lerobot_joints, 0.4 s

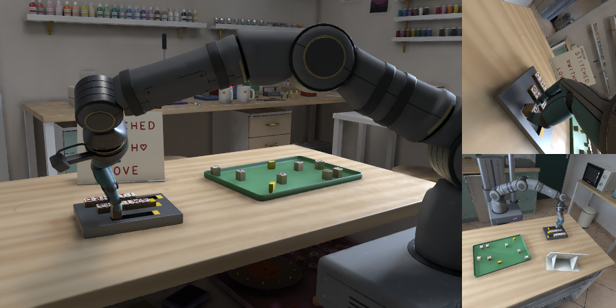R joints -53 53 8 55 -47 73 74, 451 400 46, -4 -26 -97, 99 -12 -1, 8, tips 12 24 104, 13 51 105, 5 38 53. Torso joints 447. Base. Camera -278 638 307, 82 -53 -22, -54 -84 1
{"j1.pos": -53.0, "j2.pos": 53.5, "j3.pos": 7.5, "j4.pos": 54.9, "j5.pos": -47.2, "j6.pos": 73.4, "j7.pos": 73.8, "grip.pos": 10, "thumb_x.pos": 12.4, "thumb_y.pos": 24.2, "thumb_z.pos": 104.2, "index_x.pos": 12.9, "index_y.pos": 51.4, "index_z.pos": 105.5, "middle_x.pos": 5.4, "middle_y.pos": 37.7, "middle_z.pos": 52.9, "t1.pos": 446.9, "forward.pos": 0.0, "left.pos": 0.0, "turn_left.pos": 0.0}

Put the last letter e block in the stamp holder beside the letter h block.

{"j1.pos": -53.2, "j2.pos": 54.7, "j3.pos": 7.4, "j4.pos": 54.5, "j5.pos": -47.3, "j6.pos": 72.8, "j7.pos": 74.4, "grip.pos": 0, "thumb_x.pos": 14.1, "thumb_y.pos": 38.8, "thumb_z.pos": 99.9, "index_x.pos": 14.8, "index_y.pos": 37.8, "index_z.pos": 100.8, "middle_x.pos": 5.4, "middle_y.pos": 37.2, "middle_z.pos": 53.6, "t1.pos": 446.9, "forward.pos": 0.0, "left.pos": 0.2, "turn_left.pos": 0.0}
